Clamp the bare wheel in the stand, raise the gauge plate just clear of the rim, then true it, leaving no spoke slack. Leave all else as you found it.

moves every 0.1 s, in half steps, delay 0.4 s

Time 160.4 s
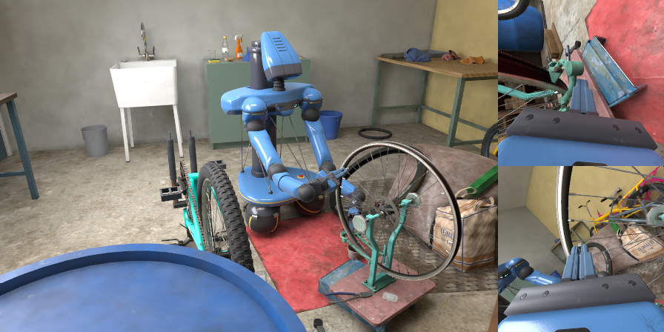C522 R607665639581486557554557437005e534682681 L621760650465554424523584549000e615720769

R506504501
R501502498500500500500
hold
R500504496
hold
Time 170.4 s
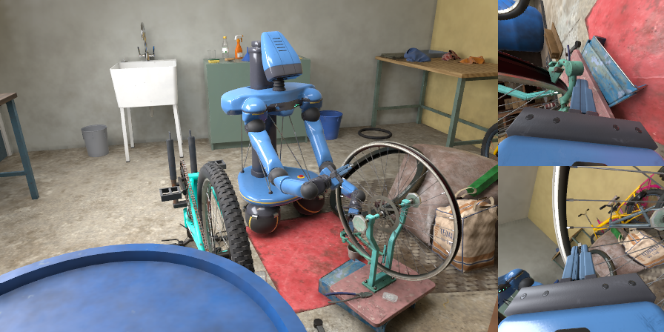C522 R612664643582484555553558438005e537687684 L621760650465554424523584549000e615720769

R502500505
R505502503506504494500
R502506501514514483500
R501508503521522475500
R500510504523526471500
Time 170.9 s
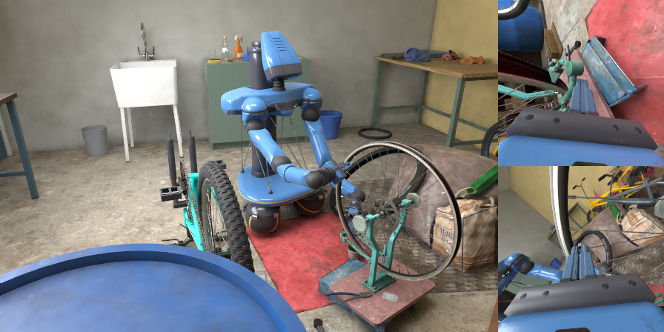C522 R612662644577499564553558438005e539675680 L621760650465554424523584549000e615720769

R500508504524526470500
R499508506525524471500
R501508507524524472500
R502508505523524471500
R503508506523524471500
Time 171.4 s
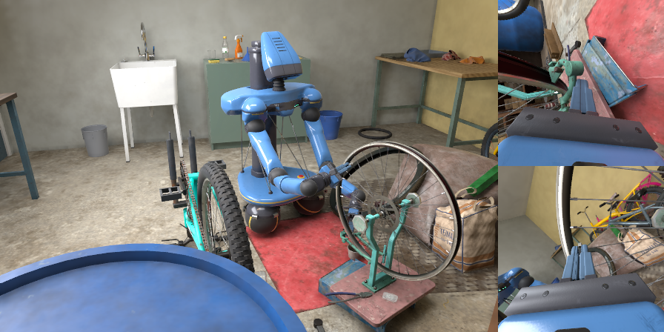C522 R611663645585472545552557437005e534700690 L621760650465554424523584549000e615720769

R503510506524524472500
R503508506519520478500
R503506504509510489500
hold
hold
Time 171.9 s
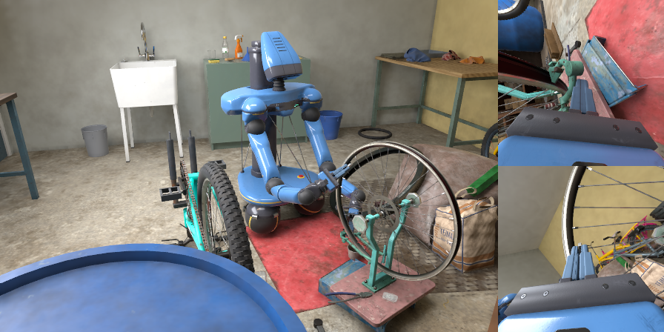C522 R611665646580443515553558438005e532719707 L621760650465554424523584549000e615720769

hold
hold
hold
hold
hold
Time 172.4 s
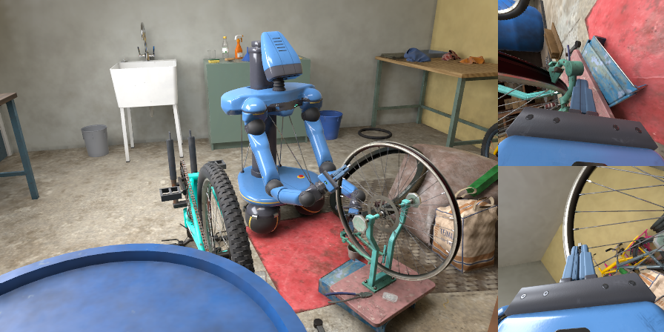C522 R611665647578438509553558438005e532721711 L621760650465554424523584549000e615720769

R503504499
R502506497
R502508492
R502510492
R497510494
R491512495
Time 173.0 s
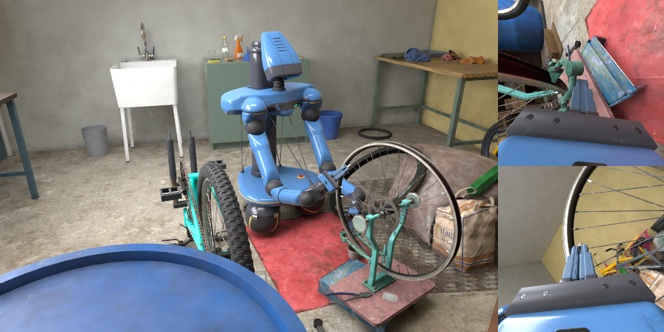C522 R611666646578438510553557438005e532721710 L621760650465554424523584549000e615720769

R489512496
R485512494499500502500
R480506487492492510500
R477498480485484519500
R482480483478484522500
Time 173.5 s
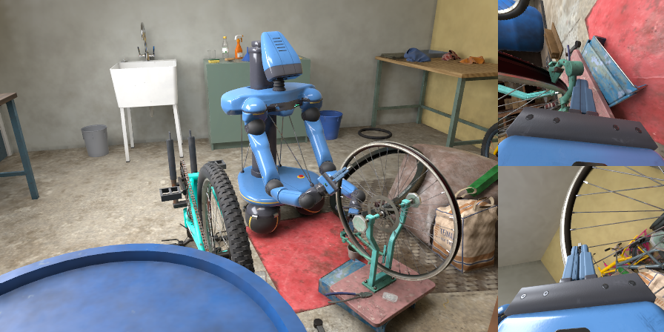C522 R610668645578438510553558438005e531721710 L621760650465554424523584549000e615720769

R490466490477486521500
R493460492475488520500
R493460492475490520500
R495458493475490520500
R495458493475490520500
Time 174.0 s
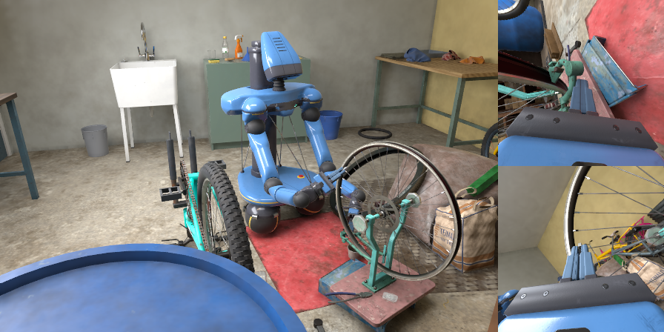C522 R605664642584454527552556435005e530711699 L621760650465554424523584549000e615720769

R502462497478490520500
R512468502480492516500
R517482507488496509500
R511502509494498503500
R494538524488496500500
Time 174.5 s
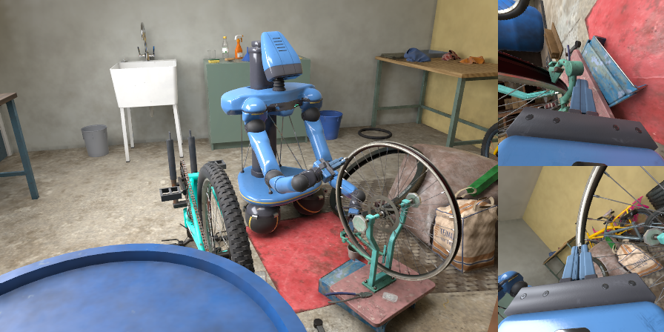C522 R604652641587479544549549427005e531694685 L621760650465554424523584549000e615720769

R478574543476494503500
R471614552461490504500
R470644554454490504500
R477660545451490505500
R485666531449492506500
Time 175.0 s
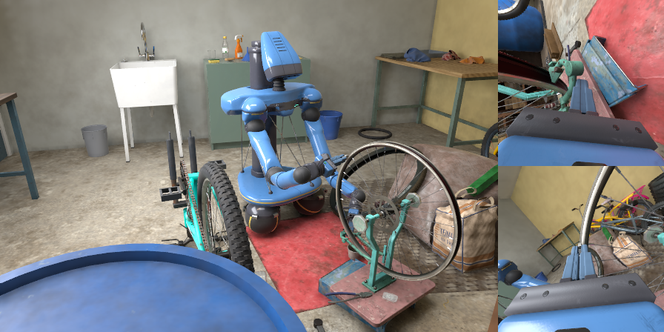C522 R604658646586491550549540423005e531695687 L621760650465554424523584549000e615720769

R489668508448496508500
R492666486450498507500
R495640472458500506500
R499606470467502507500
R499558481479502504500
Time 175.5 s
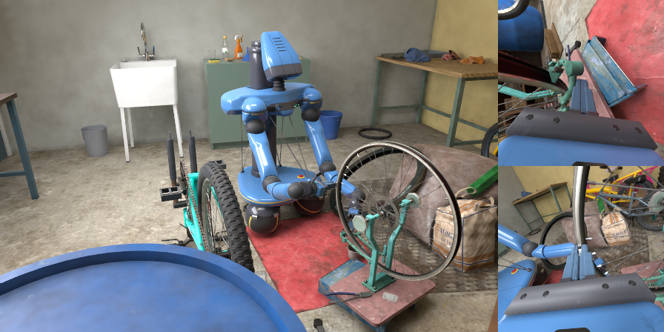C522 R598700656582520553554503416005e527711697 L621760650465554424523584549000e615720769

R499520493
hold
hold
hold
hold
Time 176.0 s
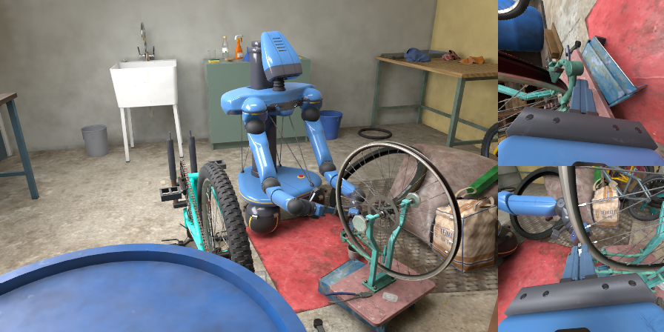C522 R597723651581536546554484417005e527713699 L621760650465554424523584549000e615720769

hold
hold
hold
hold
hold
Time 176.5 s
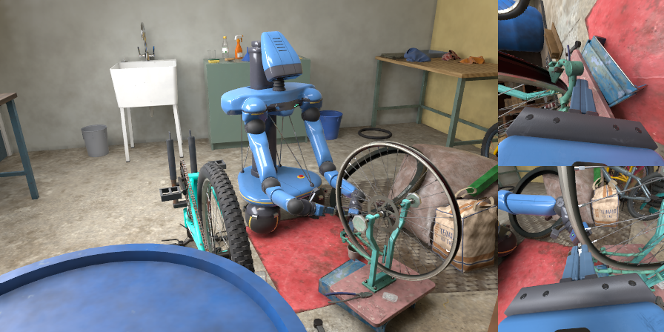C522 R597723651581536546554484417005e527713699 L621760650465554424523584549000e615720769

hold
hold
hold
hold
hold
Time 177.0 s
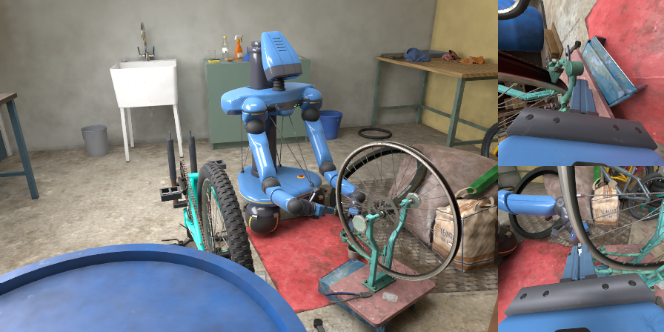C522 R597723651581536546554484417005e527713699 L621760650465554424523584549000e615720769

hold
hold
hold
hold
hold
